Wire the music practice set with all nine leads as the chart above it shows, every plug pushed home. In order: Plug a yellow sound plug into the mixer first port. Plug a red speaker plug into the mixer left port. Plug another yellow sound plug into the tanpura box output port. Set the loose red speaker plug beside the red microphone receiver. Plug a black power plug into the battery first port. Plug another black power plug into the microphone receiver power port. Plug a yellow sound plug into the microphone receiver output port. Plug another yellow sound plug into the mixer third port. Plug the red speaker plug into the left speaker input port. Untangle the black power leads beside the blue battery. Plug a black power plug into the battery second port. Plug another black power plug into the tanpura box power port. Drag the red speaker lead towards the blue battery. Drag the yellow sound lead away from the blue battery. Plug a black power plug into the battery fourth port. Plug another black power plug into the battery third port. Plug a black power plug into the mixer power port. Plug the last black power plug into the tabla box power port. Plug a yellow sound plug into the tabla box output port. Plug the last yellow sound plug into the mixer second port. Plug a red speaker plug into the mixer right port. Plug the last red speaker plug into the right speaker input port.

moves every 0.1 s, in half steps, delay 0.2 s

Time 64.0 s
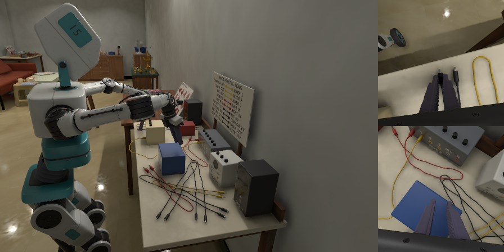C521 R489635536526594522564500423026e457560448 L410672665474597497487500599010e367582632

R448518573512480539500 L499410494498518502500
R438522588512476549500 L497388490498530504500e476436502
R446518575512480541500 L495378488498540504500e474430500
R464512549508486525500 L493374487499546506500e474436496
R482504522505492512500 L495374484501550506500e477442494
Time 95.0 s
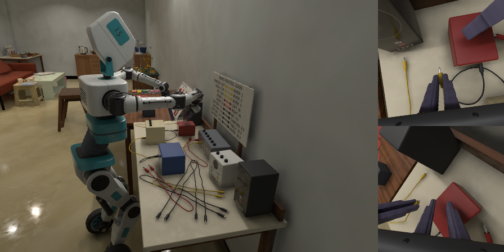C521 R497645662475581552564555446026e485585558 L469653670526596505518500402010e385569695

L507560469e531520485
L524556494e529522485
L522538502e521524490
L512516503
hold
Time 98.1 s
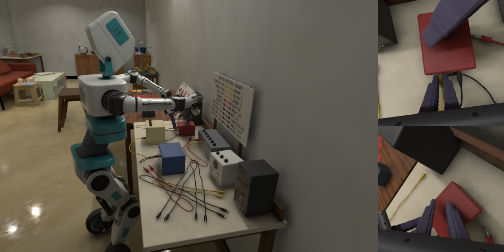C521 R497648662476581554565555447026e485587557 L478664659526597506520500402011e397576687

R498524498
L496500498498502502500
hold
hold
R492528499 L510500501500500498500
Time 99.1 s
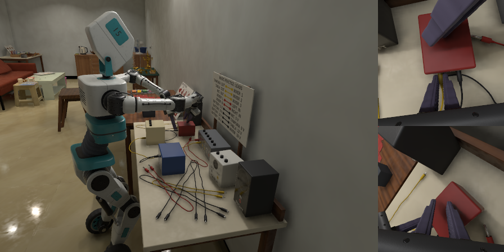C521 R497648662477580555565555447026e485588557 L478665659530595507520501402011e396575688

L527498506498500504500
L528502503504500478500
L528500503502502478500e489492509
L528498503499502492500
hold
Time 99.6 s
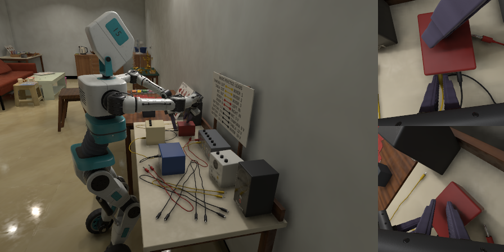C521 R497648662477581555565555447026e485588556 L478665659526596506520501402011e397575687

hold
R492532499 L512498501499502494500
R496532498 L500498498498502498500
R498532498 L496498496498500500500
hold
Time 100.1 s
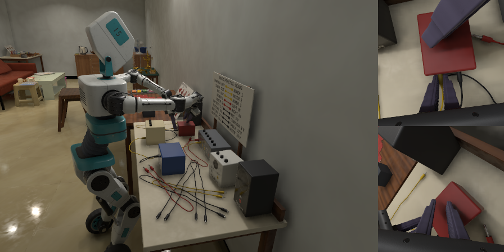C521 R497649662476580554564555447025e485588557 L478665659525597506520501402011e398575687

hold
R492534497 L512498499500502496500
R488536497 L524498502501502492500
R486538497 L528500503502502482500
R486538497 L531502505504500474500
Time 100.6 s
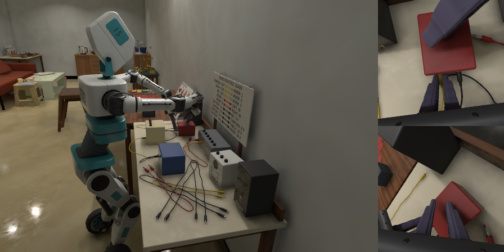C521 R497648662476580554564555447025e485588557 L478665659525597506520501402011e398575687

L531502505505500469500
L531502505503502472500
L529500505499502490500e502494498
L529498505495502510500e522492482
L529496505496500520500
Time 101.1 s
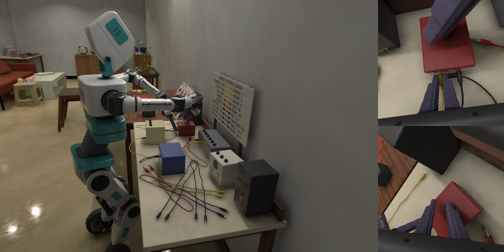C521 R497648662477580555565555447025e485588556 L478665659538592508520501402011e394575690

L529494505496500520500
L529496505495500516500
L528496503497500508500
L528498503501500490500
L528500503504502474500
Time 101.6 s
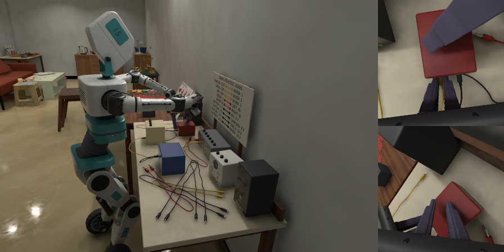C521 R497649662477580555565555447025e486588556 L478664659514599504520501402011e402575683

L528500503502502474500
L528498503500502482500
L528498503501500486500
hold
hold
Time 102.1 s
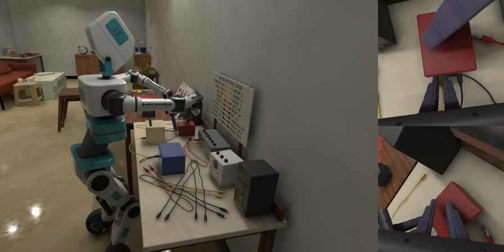C521 R497649662477580555565555447025e486588556 L478665659523597505520501402011e399575686

R492538497 L514498501499502494500
R496538498 L500498498498502498500
R498538498 L498498496
hold
hold
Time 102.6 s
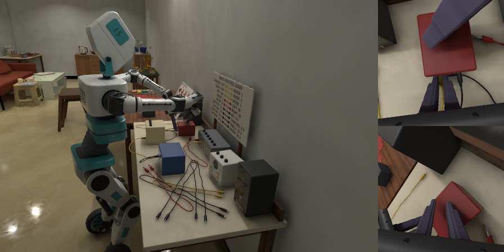C521 R497649662475580554564556447024e485588557 L478665659524597505520500402011e398575686

L498498496498500502513
hold
L498498496500502500500
hold
hold
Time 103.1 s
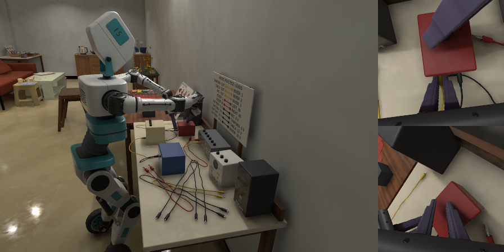C521 R497649662475580554564556447024e485588557 L478665659524597505520500402016e398575686

hold
R498520498 L496492504e494486503
R498492498 L487470507498498500500e487474507
R502462500493500495500 L470452525498494500500
R512434503490504481500 L448442551500486500500
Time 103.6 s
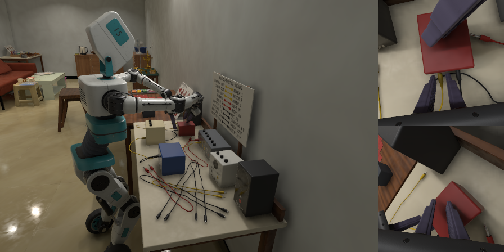C521 R497648662475581553564555446026e485588557 L477662659524597505519500402024e397573687

R523440506479506464500 L432446574500480500500
R539464511465510445500e456414568 L430458589500478500500e415474540
R545480510463512441500 L430468595500478500500e413480534
R537484507472512452500 L428472597500478502500e412492530
R522492502483508469500 L428472597500476502500e416498524
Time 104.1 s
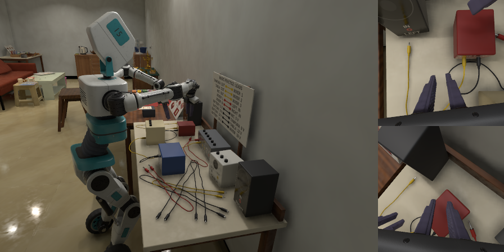C521 R504636664505593536573521435026e481573565 L462649677524597508535500406024e380565696

R510496501493502487500 L430472599500476502500e417498517
L430474597500476500500e421504513
R500502500500500500500 L430474597502476500500e424506509
L432474594502476502500e434506504
R500502500 L436476590500478502500e442508501
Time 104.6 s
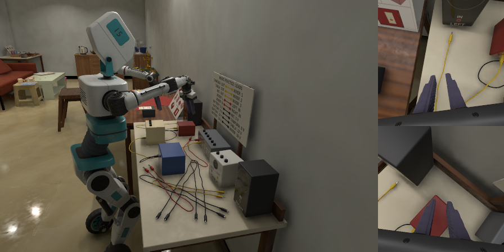C521 R508634664524594525572500430026e473567575 L442641704522597513555499416024e355564702

L446480575500482502500e458508500
L464486551502488500500e472504498
L480494528502492500500
L493498511
hold
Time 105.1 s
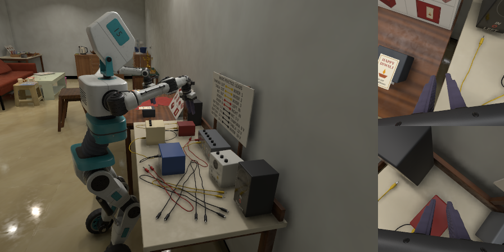C521 R508635664524594525572500430026e473567575 L428635723520597517567499426024e341566703

hold
hold
B500500497
B500500486
B500500471
L502500498 B500500457
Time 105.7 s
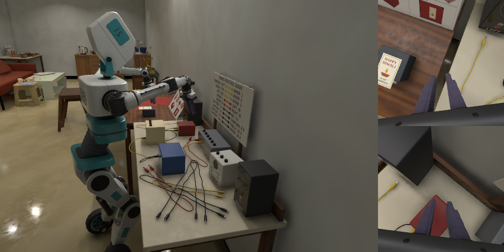C521 R508635664524594525572500430026e473567575 L428635724519597517568500427024e341566703

R504500498 L504500498 B500500446
R502500498 B500500437
B500500432
R500500498 B500500429
R500500498 L500500500500502500500 B500500430
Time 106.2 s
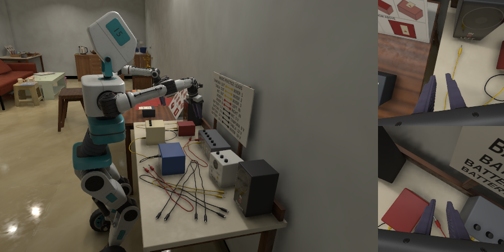C521 R524635635528594519556500417026e471567551 L458635709522597513552500415024e372566706

B500500434
B500500442
B500500452
R498500502 B500500465
L498500502 B500500479
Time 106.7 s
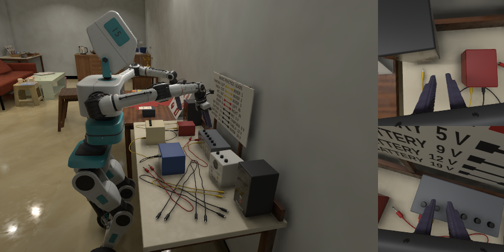C521 R535635597532594513536500407026e466567531 L487635685524597508530500405024e399566703

R498500504
L498500502500498500500
L498500502
hold
R502500500
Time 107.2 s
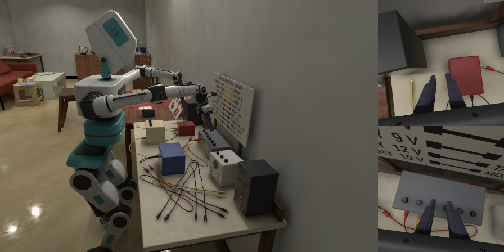C521 R536635586533594510529500404026e462567525 L495635677525597506524500403024e409566701

hold
hold
R500500500 L490514519
L480532542
L466552569
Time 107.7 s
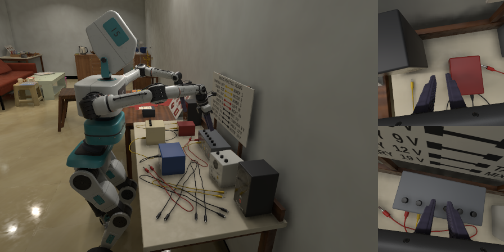C521 R536635586533594510529500404026e462567525 L495635677525597506524500403024e409566701

L456566590
L452572597500502500500
L454568590
L466552569
L480532544
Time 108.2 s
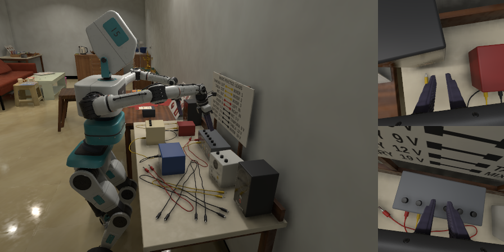C521 R536635586533594510529500404026e462567525 L486649697525597506524500403024e396575706

L490514521
hold
hold
hold
L502520500500504500500
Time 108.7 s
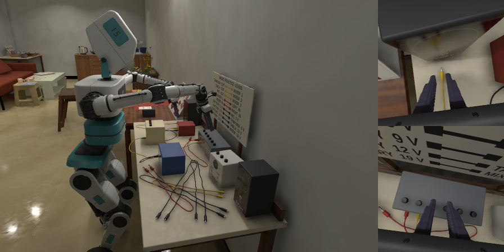C521 R536635586533594510529500404026e462567525 L480658708525597506523500403024e389579708

L502540500500508500500
L502554500500508500500
L500556498500508498500
L500546498
L500532500
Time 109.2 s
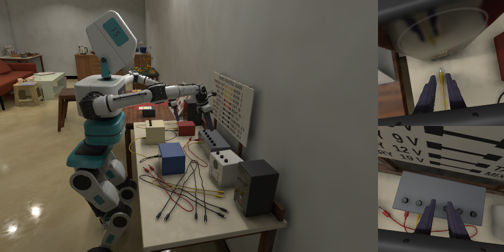C521 R536635586533594510529500404026e462567525 L481667707525597505518500402024e391580708

L500516500
hold
hold
L500500500500500500477
hold
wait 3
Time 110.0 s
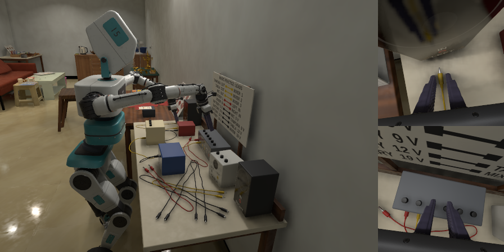C521 R536635586533594510529500404026e462567525 L481672707526597504517500401024e393581707

hold
R502500498502502500500 L500496500
R509506485508508505500 L502474496
R519512468519514510500 L507446485
R533518447535526515500 L520424456
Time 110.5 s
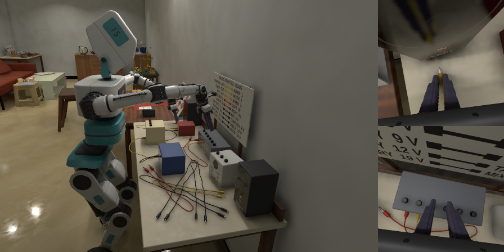C521 R537635586533594510529501404026e463567525 L481672707526597504517500401011e393581707

R544522430550534518500 L530414427
R551524423553536513500 L538418408e547466488
R550522429551536510500 L541426400500498502500e559462483
R538514448539528505500 L543432396e568464476
R525508468524516500500 L543440394e572464470
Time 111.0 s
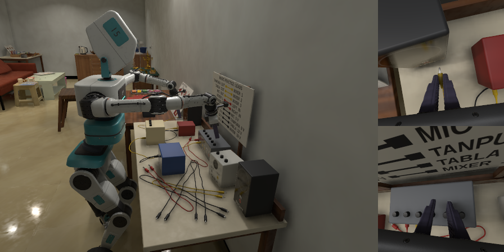C521 R546640571527589536502537407026e465576506 L486653693526596505517500401011e396576706

R511504487512508499500 L542446390e571460464
L542454384
L540464380
L537472378500498500500
L535482376e574474433
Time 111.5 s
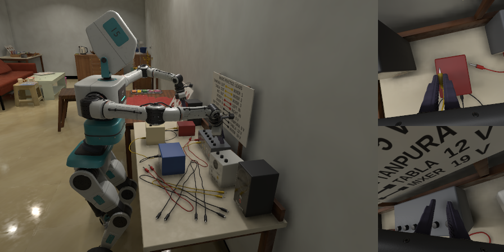C521 R552642563532581550488555418026e464582495 L498637663525597505518501402011e416566697

L533490375e570474426
L533494375498500498500e567482420
L531494375e563488414
L529490379e556492411
L526486387e546494412
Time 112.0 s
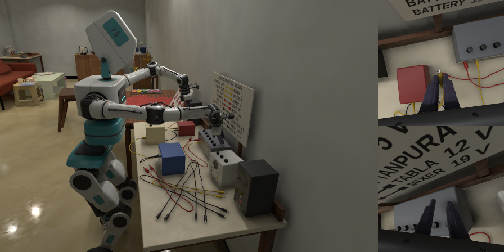C521 R552642563532581549488555417026e464582495 L507632628525597506520501402011e437559677

L514484412500498498500e530494431
L504492435e518496450
R500498500 L498522430e520506450
L492556412e526522435
L491580402500498500500e527536425
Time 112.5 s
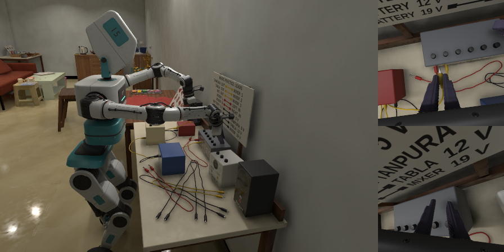C521 R552642563532581549488555417026e464582495 L512629601525597506521501402011e448557655

L496590410e525546423
L506600435e519556440
L515604461498500498500e514564457
L525586486e508554473
L528556502
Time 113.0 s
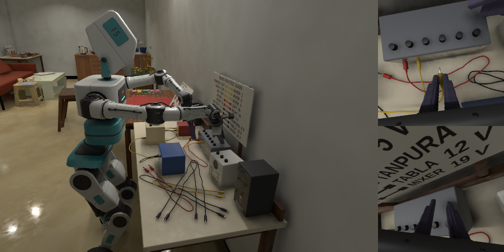C521 R552642563532581549488555417026e464582495 L511654577525597506522501402011e456572633

L519526506
hold
L502500502
hold
hold
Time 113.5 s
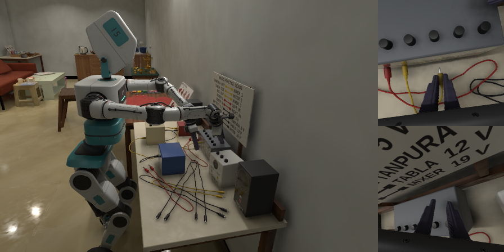C521 R552642563532581549488555417026e464582495 L516664577525597506522500402011e456577631

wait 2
R500502500 L502500500
R500514500 L512498499500498498500
R500524500 L522498498500498496500
R500528500 L522500498
R500524500 L518500500
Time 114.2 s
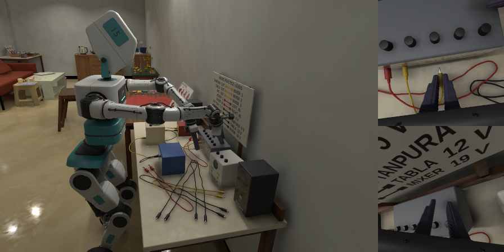C521 R552643563532581549488555417026e464583495 L517664577526596506522500403011e456577630

R500526500 L518502504
L516504505
L512502503
hold
hold
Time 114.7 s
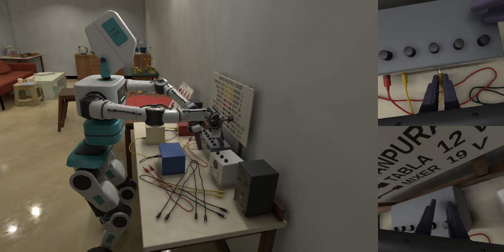C521 R552645563533580550488556418025e464585495 L521664577526596506522500403011e456580628

L508498501502498498500
hold
hold
R498526502 L521498506500500496500
R496526500 L531498507501500494500
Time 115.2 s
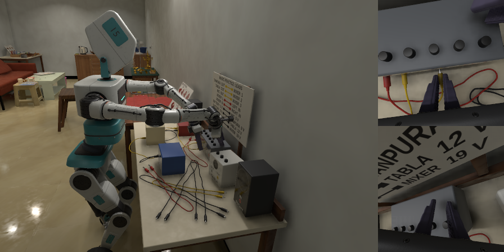C521 R552645563532580550488556418025e464585495 L522664577526596506523500403011e456580627

L529500507501500492500
L525500506501500490500
L523498506500500496500
L521496506498500504500
hold
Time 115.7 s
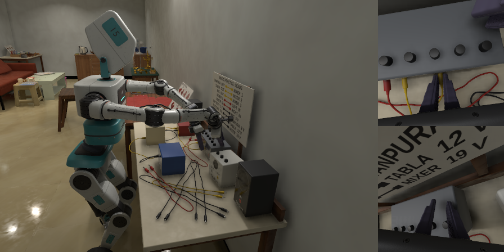C521 R552645563533580550489556418025e464585495 L524664577528596507523500403011e456581626

L516500505501500492500
hold
hold
hold
R498526500 L506500501500500496500
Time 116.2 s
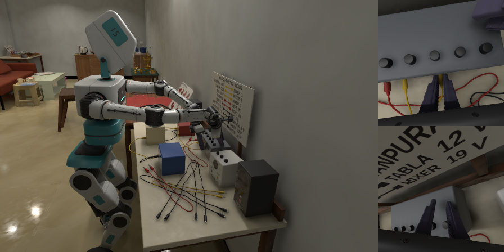C521 R552645563533580550489556418025e464585495 L524664578526596506523500403011e456581625

L498500500500500498500
L496500500
hold
R500526500
hold
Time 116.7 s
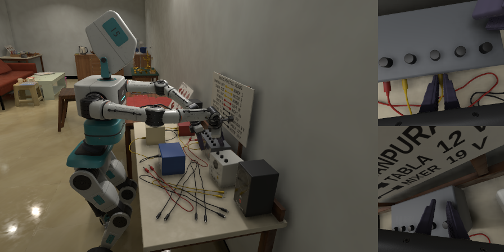C521 R552645563533580550488556418025e464584495 L524664578527596506523499403011e456581627

hold
hold
L496498500500500502512
hold
hold
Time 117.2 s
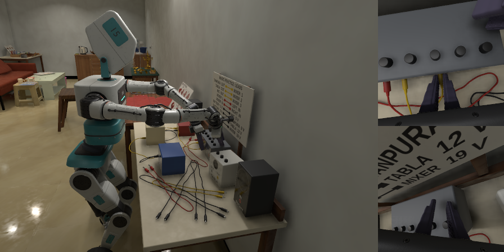C521 R552645563532580550488556418025e464585495 L524664578528596506523499403011e456581627

hold
hold
hold
hold
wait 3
R498522500 L502500500
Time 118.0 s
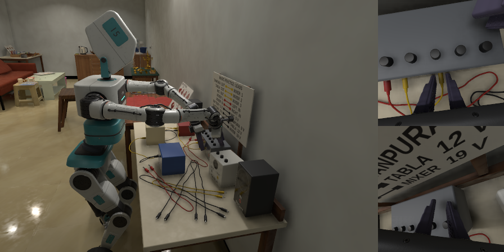C521 R552645563532580550488556418025e464585495 L524664578527596506523499403023e456581627

R498500500e500490500 L496482498502498502500e498480496
R498472498e500476498 L486456497502490500500e498460500
R495440486496500500500e497462488 L474424498502468496500e496444500
R487422471492502501500e492450477 L466404503501446494500e491436493
R477426440482502500500e484440459 L466408505505434492500e488442473
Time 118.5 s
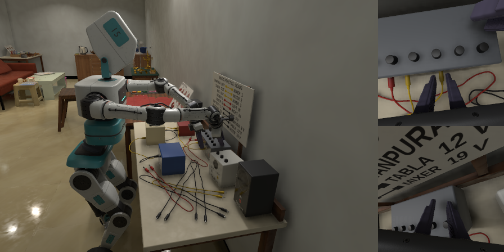C521 R552641562532581549488555417026e463580494 L522657578527596509529500404023e456573627

R468438408472504500500e477436446 L470422507507432493500e486458459
R462454389468506501500e471440442 L478444506506446495500
R457474381466506501500e467452441 L486466505504466498500
R455502378464506503500e467466445 L494486503502484500500
R457524377462506503500e468478451
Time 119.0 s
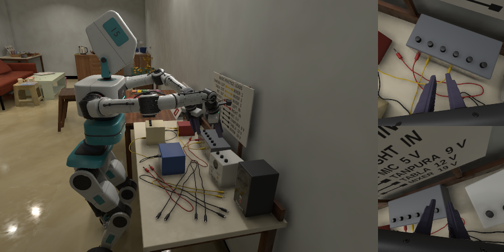C521 R545625544534589532485538409026e458566483 L514637579524594525572500431023e453563621

R459542383464506501500e472490454 L500502500500500500500
R463550395468506501500e474498460
R471542424476504502500
R482528453484502501500
R492514479
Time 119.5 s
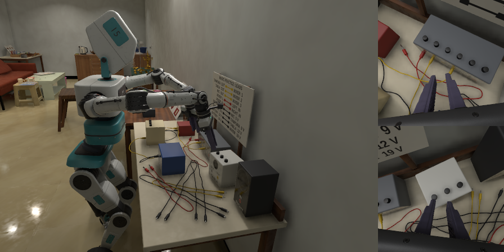C521 R533631512534594500479507402026e450561469 L514635579523593528577500437023e453562619

R497504492
hold
hold
B499500500
B491500500
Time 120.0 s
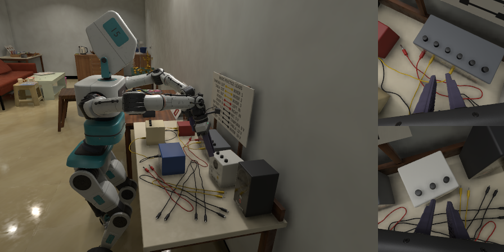C521 R531635506534594493478500402026e448562466 L514635579523593528577500436023e453562619

B476500500
R496498500 B461500500
B451500500
B449500499
B454500499
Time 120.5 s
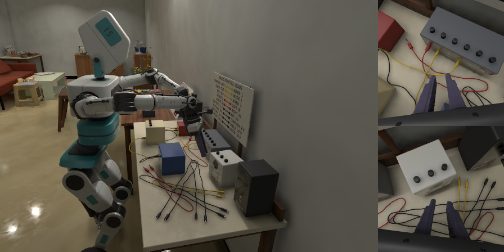C521 R516635505533594493478500402026e433562466 L499635578523593528577500436023e438562618

B465500500
B481500500
B496500504
B502500517
B502500534
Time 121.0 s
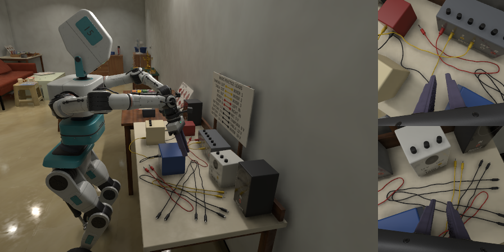C521 R499635503534594493478500402026e417562464 L482634577523593528577500436023e422562617

R498498504 L498500504 B500500549
R500498504 B500500559
R502500504 B500500563
B499500562
L498500500 B499500555
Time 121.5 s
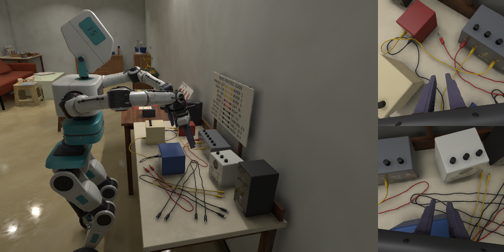C521 R509635531534594498495500400026e432562476 L480635601518593531587500450023e415562628

B500500542
R500500496 L500500498 B500500525
L502500496 B502500509
R499500494 B511500500
L502500498 B525500499
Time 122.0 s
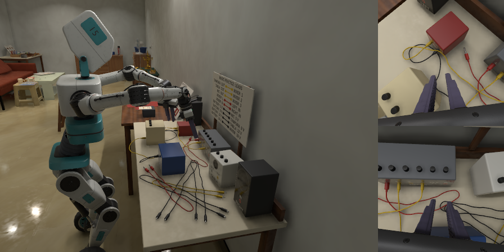C521 R513635559534594503511500401026e447562495 L473635623513593533593500464023e402562641

B539500500
B550500500
B555500500
B555500500
B549500500
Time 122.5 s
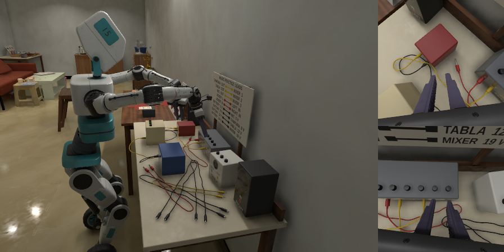C521 R533635566534594504511500401026e467562503 L493635630513593534593500464023e423562649

B538500500
B525500501
hold
hold
hold
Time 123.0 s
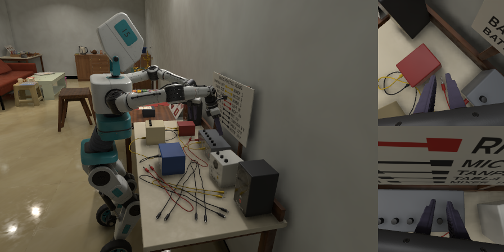C521 R550635573534594504511500401026e483562510 L510635638512593533593500464023e439562656

hold
hold
hold
hold
L493520487500500500503
